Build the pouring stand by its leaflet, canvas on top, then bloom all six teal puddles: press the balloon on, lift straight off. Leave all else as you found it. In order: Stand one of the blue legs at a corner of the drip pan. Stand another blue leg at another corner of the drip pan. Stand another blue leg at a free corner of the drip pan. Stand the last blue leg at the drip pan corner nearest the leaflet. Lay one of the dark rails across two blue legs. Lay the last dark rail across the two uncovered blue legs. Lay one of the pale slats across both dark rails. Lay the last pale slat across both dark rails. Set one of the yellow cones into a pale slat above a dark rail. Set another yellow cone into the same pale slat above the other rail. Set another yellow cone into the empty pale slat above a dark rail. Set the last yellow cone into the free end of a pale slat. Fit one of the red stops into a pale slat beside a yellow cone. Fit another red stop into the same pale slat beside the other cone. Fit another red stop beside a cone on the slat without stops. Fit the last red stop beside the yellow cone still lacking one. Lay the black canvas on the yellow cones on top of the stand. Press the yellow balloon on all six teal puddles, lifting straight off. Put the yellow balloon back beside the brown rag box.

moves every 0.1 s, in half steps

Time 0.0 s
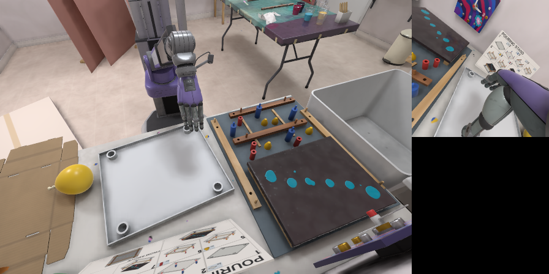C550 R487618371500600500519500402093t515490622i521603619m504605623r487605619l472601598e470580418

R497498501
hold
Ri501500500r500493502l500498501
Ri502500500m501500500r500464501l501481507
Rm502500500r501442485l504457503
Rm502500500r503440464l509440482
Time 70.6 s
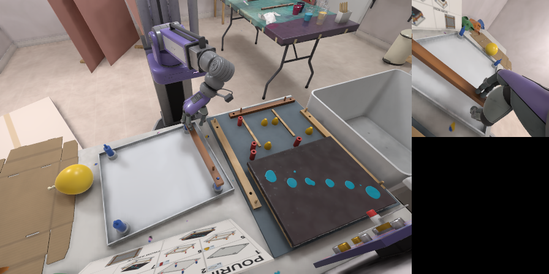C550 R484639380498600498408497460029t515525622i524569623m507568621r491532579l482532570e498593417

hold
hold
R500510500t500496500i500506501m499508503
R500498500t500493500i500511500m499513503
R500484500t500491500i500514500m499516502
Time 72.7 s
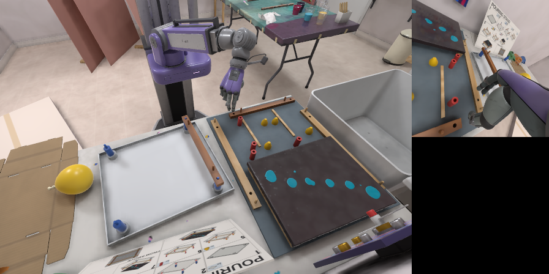C550 R525631402501600504461504408049t515515622i523579623m507580623r491532579l482532570e514586445

R575510539503460497500
R575512539503458497500
R571512542503458497500
R568512543503460497500
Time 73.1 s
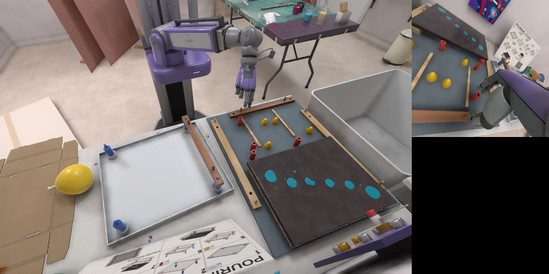C550 R540634411500600506489506401049t515515622i523579623m507580623r491532579l482532570e520587451

R568514543503460499500
R571518542503460499500
R569522541503460499500
R558528536503466497500
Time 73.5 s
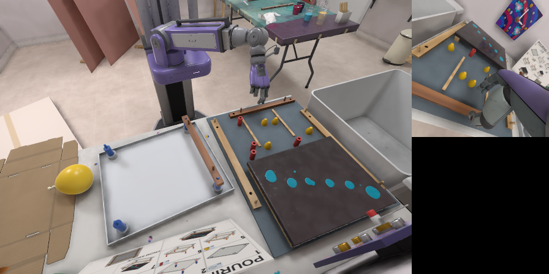C550 R555637420498600507517508402049t515515622i523579623m507580623r491532579l482532570e527590456

R545534527503472497500
R530532516501482498500
R516524508501490498500
R504514502
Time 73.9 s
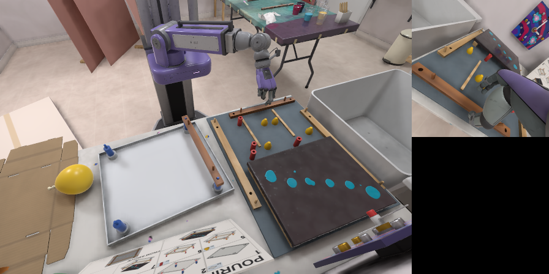C550 R562644424497600508531508405049t515515622i523579623m507580623r491532579l482532570e530595458

hold
R497500501
hold
hold
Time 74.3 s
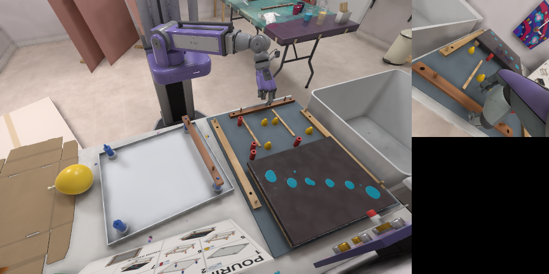C550 R562645424497600508531509405049t515515622i523579623m507580623r491532579l482532570e530595458

R498514499t500501500i500499500m500495500
R500530500t500505500i500496500m500492500
R500540500t500508500i500492500m500490500
R500540500t500510500i500490500m500489500
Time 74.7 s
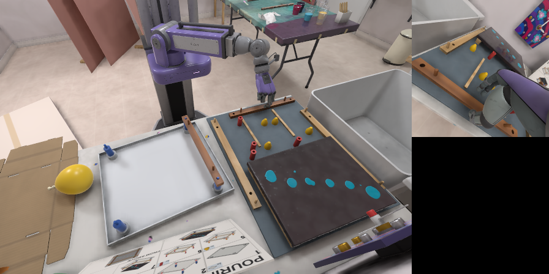C550 R562650424497600508531509405039t515520622i523575623m507572623r491532579l482532570e530599458

R497534501i500489500m500494500
R497524501t500508500m500494500
R497514501t500504500i500494500
R498508499t500505500m500499500
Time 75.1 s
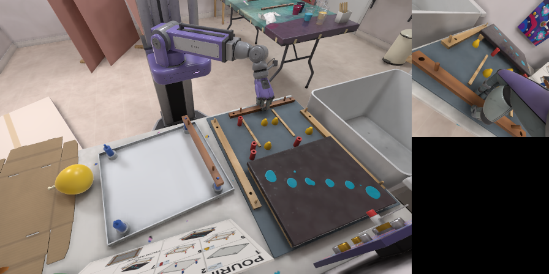C550 R562655424497600508531509405022t515528623i523565623m507565624r491532579l482532570e530604458

Rt500505498i500496499m500496498
Rt501513495i499493499m499492497r501499496l501500497
Rt502521492i499489497m499489495l502499496
Rt502521492r500499496
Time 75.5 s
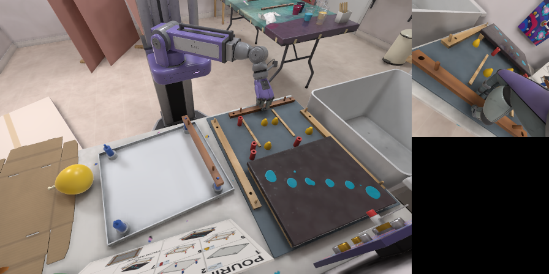C550 R562656424498600508531509405020t515529622i524563623m506563623r491531577l482532568e530604458

Rt503521492i498488497m500489495r500499496l501499496
Ri498489497r500499496l501499496
Rm499489496r500499496l501499496
Rl502499501
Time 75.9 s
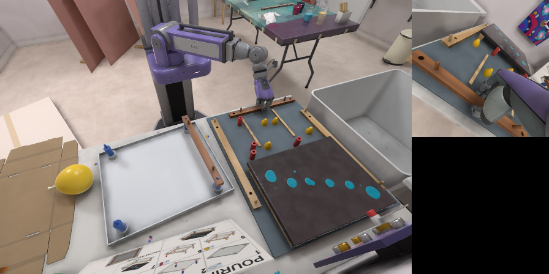C550 R562656424498600508531509405019t515529622i524563623m506563623r492529572l484530562e530604458

Rt502521492
hold
Rl501500503
hold
Rl501500503
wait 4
R496486498500502500500
R493472497
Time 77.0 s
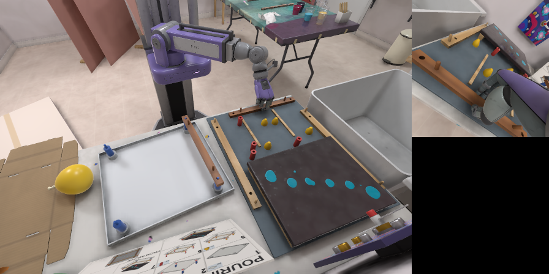C550 R562655424497600508530509405019t515529622i524563623m506563623r492530573l484529565e530604458

R479456484500506500500
R462444472500512500500
R443438456500518500500
R427440444500522500500
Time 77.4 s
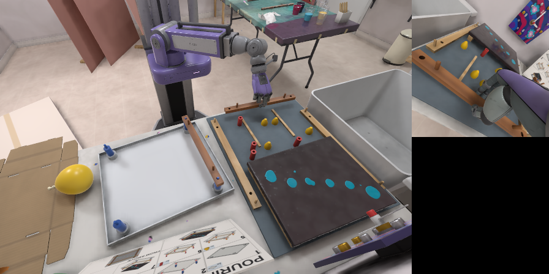C550 R555645418498600509523509403019t515529622i524563623m506563623r492530573l484529565e526596455

R415448437500524500500
R409452434500526500500
R407460435499528502500
R404466436499528502500
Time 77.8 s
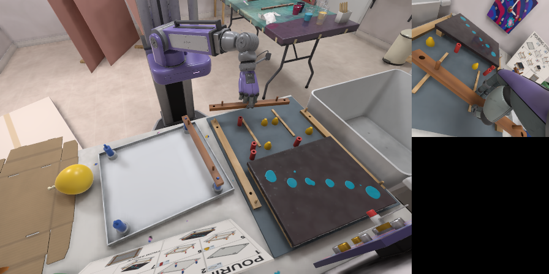C550 R538636405500600509506509401019t515529622i524563623m506563623r492530573l484529565e515588445

R401470437499528502500
R398474440499528502500
R395478441499528502500
R393480442499528502500
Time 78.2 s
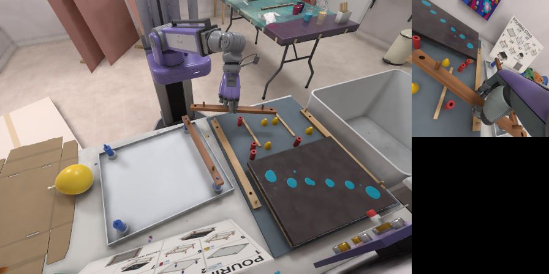C550 R519630393501600509487509401019t515529622i524563623m506563623r492530573l484529565e503584436

R393482442498528499500
R393482442498528499500
R393484440499528502500
R396484439499528502500
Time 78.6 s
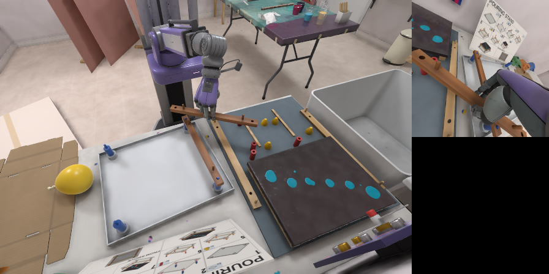C550 R498627380504600508468509406019t515529622i524563623m506563623r492530573l484529565e490581425

R397486437499528502500
R397486437499528502500
R398486435499530502500
R398486435499530502500
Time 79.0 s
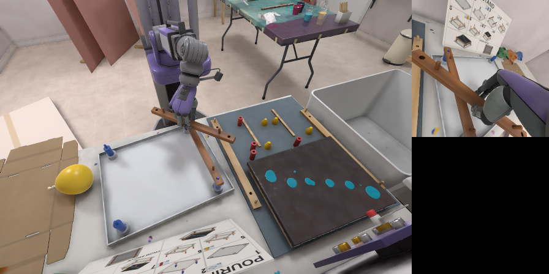C550 R478624368505600508451509414019t515529622i524563623m506563623r492530573l484529565e479579413

R398488435499528502500
R398490435499528502500
R399492433499528502500
R399494433499530502500
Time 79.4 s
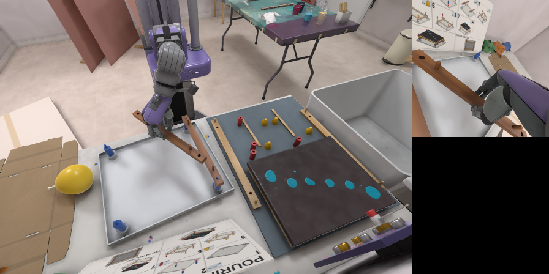C550 R459622354506600507435509425019t515529622i524563623m506563623r492530573l484529565e466577398

R396496434499530502500
R396500434499528502500
R400504436499528502500
R400510436497528501500
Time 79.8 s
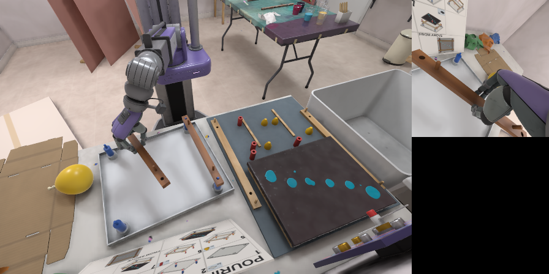C550 R438622340507600506421509439019t515529622i524563623m506563623r492530573l484529565e453576382

R401518437497528501500
R404524440500526500500
R420530448500524500500
R435536459499518502500
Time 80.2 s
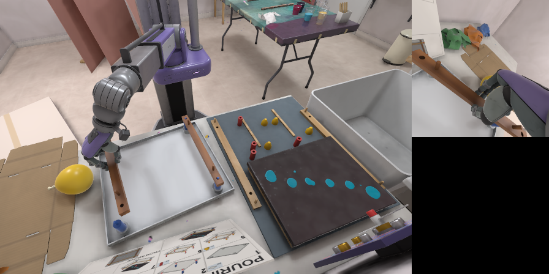C550 R420627328509600504411510455019t515529622i524563623m506563623r492530573l484529565e440579366

R461534475499512502500
R481526489
R495514497
hold
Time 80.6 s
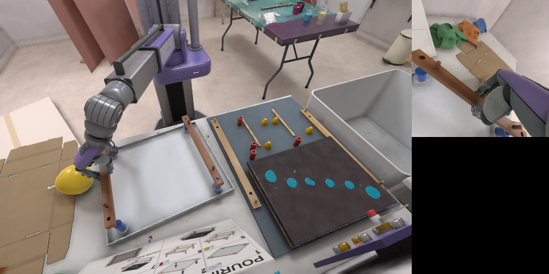C550 R415633324508600504409509460019t515529622i524563623m506563623r492530573l484529565e436584362

hold
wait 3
R501498503
hold
hold
